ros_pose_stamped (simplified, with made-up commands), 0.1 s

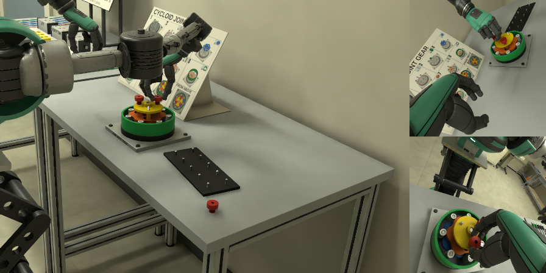R 522 -20 963, 0 0 -100, -89 46 0, 19, tips 15 30 124, 24 63 125, 6 64 125, -10 40 61, -21 39 56. L 431 263 1022, 0 0 -100, -74 67 0, 36, tips 15 -21 125, 24 -72 126, 6 -72 125, -10 -40 66, -21 -39 59. Base. Camera -217 -1182 1469, 56 71 -41, 80 -59 7
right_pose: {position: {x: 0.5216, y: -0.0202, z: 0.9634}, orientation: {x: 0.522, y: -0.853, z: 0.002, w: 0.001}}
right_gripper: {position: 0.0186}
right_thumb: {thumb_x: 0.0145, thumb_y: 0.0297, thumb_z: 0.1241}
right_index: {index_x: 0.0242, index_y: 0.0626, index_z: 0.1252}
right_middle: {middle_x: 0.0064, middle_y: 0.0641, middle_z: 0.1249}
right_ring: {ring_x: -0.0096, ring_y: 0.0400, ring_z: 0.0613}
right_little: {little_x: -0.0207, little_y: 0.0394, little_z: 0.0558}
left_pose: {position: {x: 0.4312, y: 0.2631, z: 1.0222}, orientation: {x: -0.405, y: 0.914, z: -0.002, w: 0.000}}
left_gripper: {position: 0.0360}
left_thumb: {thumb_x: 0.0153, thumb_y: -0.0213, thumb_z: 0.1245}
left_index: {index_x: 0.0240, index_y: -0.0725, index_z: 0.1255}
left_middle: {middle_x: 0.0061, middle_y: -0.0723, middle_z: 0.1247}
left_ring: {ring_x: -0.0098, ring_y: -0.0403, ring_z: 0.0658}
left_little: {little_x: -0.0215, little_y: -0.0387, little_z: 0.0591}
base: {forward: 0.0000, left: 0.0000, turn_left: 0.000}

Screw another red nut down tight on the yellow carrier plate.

right_pose: {position: {x: 0.5216, y: -0.0214, z: 0.9631}, orientation: {x: 0.343, y: -0.939, z: 0.002, w: 0.001}}
right_gripper: {position: 0.0037}
right_thumb: {thumb_x: 0.0165, thumb_y: 0.0426, thumb_z: 0.1205}
right_index: {index_x: 0.0229, index_y: 0.0559, index_z: 0.1233}
right_middle: {middle_x: 0.0063, middle_y: 0.0596, middle_z: 0.1230}
right_ring: {ring_x: -0.0097, ring_y: 0.0400, ring_z: 0.0584}
right_little: {little_x: -0.0207, little_y: 0.0394, little_z: 0.0538}
left_pose: {position: {x: 0.4310, y: 0.2625, z: 1.0227}, orientation: {x: -0.405, y: 0.914, z: -0.002, w: 0.000}}
left_gripper: {position: 0.0364}
left_thumb: {thumb_x: 0.0149, thumb_y: -0.0216, thumb_z: 0.1244}
left_index: {index_x: 0.0240, index_y: -0.0724, index_z: 0.1255}
left_ring: {ring_x: -0.0098, ring_y: -0.0403, ring_z: 0.0659}
left_little: {little_x: -0.0212, little_y: -0.0388, little_z: 0.0592}
